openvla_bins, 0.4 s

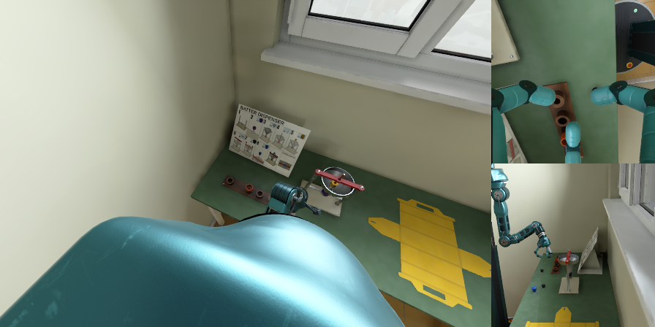R 186 194 722, 1 53 85, -91 35 -21, 47, tips 0 -31 136, 27 16 137, -27 16 136. Base. Camera 875, 0 -53 -85

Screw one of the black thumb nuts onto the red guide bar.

73 159 167 128 122 119 81 128 128 128 128 128 128 128 128 128 128 128 128
